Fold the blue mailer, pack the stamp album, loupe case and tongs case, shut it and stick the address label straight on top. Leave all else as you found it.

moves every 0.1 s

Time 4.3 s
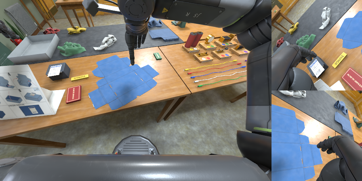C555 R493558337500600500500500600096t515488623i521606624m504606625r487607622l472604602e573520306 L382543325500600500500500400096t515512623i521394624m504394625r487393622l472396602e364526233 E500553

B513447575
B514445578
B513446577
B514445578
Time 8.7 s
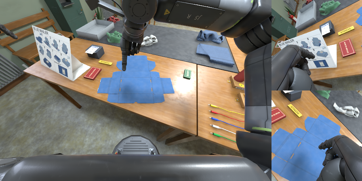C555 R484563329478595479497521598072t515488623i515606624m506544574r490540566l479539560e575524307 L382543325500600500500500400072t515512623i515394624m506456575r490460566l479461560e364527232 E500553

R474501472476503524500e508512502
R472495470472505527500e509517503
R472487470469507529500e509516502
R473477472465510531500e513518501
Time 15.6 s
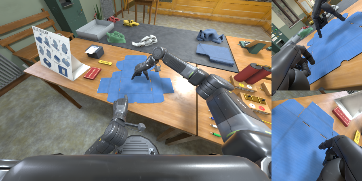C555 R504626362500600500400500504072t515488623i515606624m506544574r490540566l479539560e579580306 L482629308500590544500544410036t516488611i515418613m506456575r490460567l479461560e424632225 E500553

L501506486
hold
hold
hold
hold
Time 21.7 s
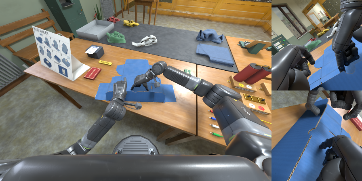C555 R503636345500600501400500503073t515487623i515606623m506544574r490540566l479539560e588587299 L479621337501581559498559420035t515487611i515418613m506456575r490460567l479461560e424632245 E500553

Ri502485504 L500511510510500500500
L500511508507500500500
L500511507505501500500t500499500
R502512496t507518505 L498504505
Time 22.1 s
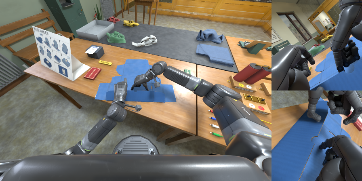C555 R504636345499600501400499503072t515487623i515605624m506544574r490540566l479539560e588587299 L480623340502574567498567426034t514486610i515418613m506456575r490460567l479461560e422632242 E500553

R502510496 L496494504t501500501
R503509498 L492483504499502501500t501500502e490496513
R504509501 L489475503497505502500e480492521
R508510505t507515503i502488503 L485476500493512503500t500500501
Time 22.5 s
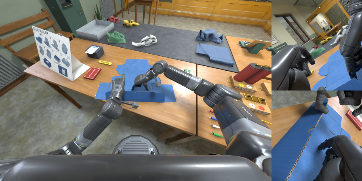C555 R504636346500600500400499503067t517491624i517602625m506544574r490540566l479539560e588587299 L476615340504576565493565424035t515487612i515418613m506456575r490460567l479461560e418630246 E500553

R512510509 L484482498490518505500
R516511512t503511502 L482488497488522507500
R517512513t498507501i499493501 L482494497486525508500t500501500
R517513513t494502501 L482497498485527508500
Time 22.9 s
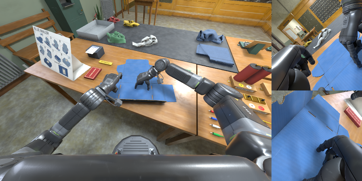C555 R509635350501600499400501503052t529502626i517595627m506544574r490540566l479539560e589586300 L470611339513587548462549422036t515488612i515418613m506456575r490460567l479461560e397618258 E500553

R515513511t492496499 L483497498485527508500
R511514506t490492498i498498500 L484497498484526508500
R507514501t488489498 L484497497484526507500
R505514499t486488497i498499500 L483498495485527508500
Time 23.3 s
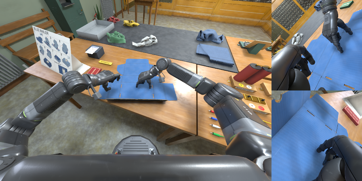C555 R511635352499600500400499503061t520494625i516595626m506544574r490540566l479539560e589586300 L463610336516596523431528433036t515488612i515418613m506456575r490460567l479461560e379596265 E500553

R504513499t486490497i498499500 L482500490486527509500
Rt490493497 L481502481488527510500
Rt492495497 L481504473490527511500
Rt497497498 L482506468493526512500
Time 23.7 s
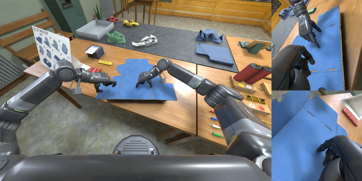C555 R511636351497600500400497503069t509486622i515596626m506544574r490540566l479539560e589587299 L454611326506600505408507461036t515488612i515418613m506456575r490460567l479461560e373585267 E500553

Rt499498499 L483506467494523512500
Rt501499500 L486506473495518510500
Rt502500501 L490504482497513507500
Rt504501501 L495503490498508504500
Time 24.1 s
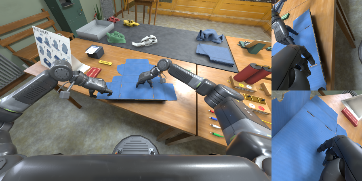C555 R511636351496600500400496503069t509485622i515596626m506544574r490540566l479539560e589587298 L448613316494600500401494484036t515488612i515418613m506456575r490460567l479461560e371582266 E500553

Rt505502501
Rt505502501
Rt506502501
Rt506502501i499498500
Rt507503501
hold
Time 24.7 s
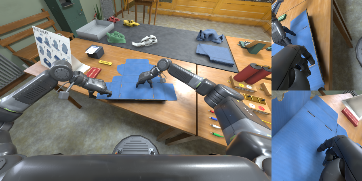C555 R511636351497600500400497502068t514487622i516596626m506544574r490540566l479539560e589587298 L448614315493600499401493485036t515488612i515418613m506456575r490460567l479461560e371582266 E500553

Rt506503501 L501500502
Rt505504501 L501501502
Ri499497501
Rt504504501i498496501
hold
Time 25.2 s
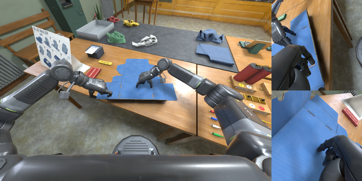C555 R511636351497600500400497502067t515488623i516597626m506544574r490540566l479539560e589587299 L449614315493600499401493485036t515488612i515418613m506456575r490460567l479461560e371582266 E500553

Ri498495501
hold
hold
Ri498496500
hold
Ri498497500
hold
hold
Ri498496501
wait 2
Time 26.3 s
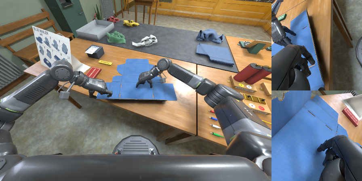C555 R511636351497600500400497502067t515488623i515597626m506544574r490540566l479539560e589586299 L449614315493600499401493485036t515488612i515418613m506456575r490460567l479461560e371582266 E500553

L494503498t500504506i500496507
L489508494t500507511i500491513
L487516492500499500500t497511511i500490511
Ri498497500 L489523493t500507506i500494504
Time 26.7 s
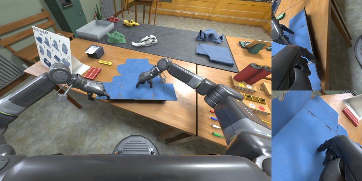C555 R511636351497600500400497502067t515488623i515597626m506544574r490540566l479539560e589586299 L445617313493600499401493485049t515496622i515408625m506456575r490460567l479461560e369580261 E500553

L493526497t502503502
Ri498498500 L497526500t503502500
L500521501t501502500
L500513503t499502500
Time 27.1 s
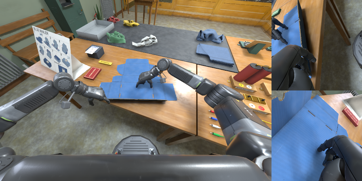C555 R511636351497600500400497502067t515488623i515597626m506544574r490540566l479539560e589586299 L443627312493600499401493484054t517500624i515406625m506456575r490460567l479461560e368582258 E500553

L498502511
L496493521t499500500
Ri499497500 L498488527
L502488528
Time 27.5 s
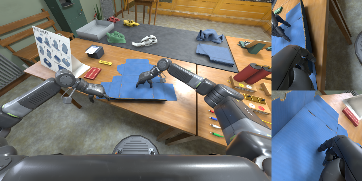C555 R511636352498600500400498502067t515489623i515598626m506544574r490540566l479539560e589586299 L442626319493600499401493484055t515501625i515406625m506456575r490460567l479461560e370584262 E500553

L509490529
Ri499496501 L515493528
L523496527
Ri499495501 L529499524
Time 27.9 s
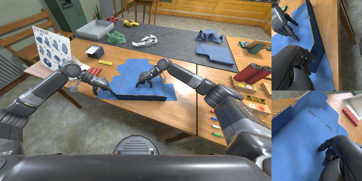C555 R511636352498600500400498502067t516489623i515598625m506544574r490540566l479539560e589586299 L448623329493600499401493485054t515501624i515408625m506456575r490460567l479461560e378588272 E500553

L534502518i499497500
Ri500494501 L536505510
Rt503503500 L535507501
L531509494i500498500
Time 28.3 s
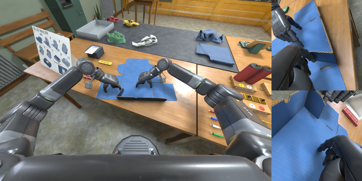C555 R511636351498600500400498502067t516488623i515598625m506544574r490540566l479539560e589586298 L462625334493600499401493484055t515501624i514405626m506456575r490460567l479461560e387592281 E500553

L524508488
Rt504503501i500493502 L519507485
Rt503503501 L514507484
L510505486i501500500
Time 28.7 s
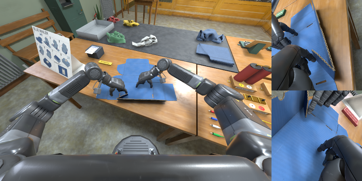C555 R511636352497600500400497503067t516488622i515597626m506544574r490540566l479539560e589586298 L470628329493600499401493484056t515501624i514405626m506456575r490460567l479461560e390595282 E500553

Rt502503501 L505497493
Rt502504501i500495501 L502487501
Rt502503500 L500476510i501500499
Ri500496500 L499468517
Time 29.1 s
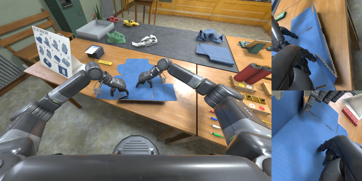C555 R511636352497600500400497503067t516489623i515598626m506544574r490540566l479539560e589586298 L471624328493600499401493484055t515501624i515405625m506456575r490460567l479461560e391594284 E500553

Ri499496500 L496467527501502498500
Rt503504501i499497500 L492472535502503496500i499500500
L485483544503505493500
Ri500495501 L480494549505506490500
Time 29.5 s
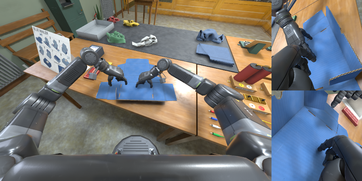C555 R511636351497600500400497503067t516489622i515599625m506544574r490540566l479539560e589586298 L468613342499600502401499488055t515501624i515405625m506456575r490460567l479461560e393589290 E500553

L477503552506507488500
Ri500494502 L475507553507508487500
Ri500493502 L476508548507508488500
L478508542506506490500
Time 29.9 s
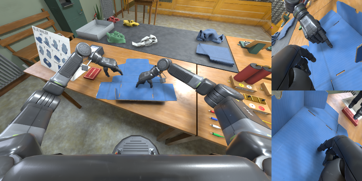C555 R511636351498600500400498503067t516489623i516598626m506544574r490540566l479539560e589586298 L460615362517598509401517500055t515501624i515405625m506456575r490460567l479461560e398589293 E500553

Ri499493501 L485506530505504493500
Ri499494501 L490504520504503496500
L495501510502502498500
hold
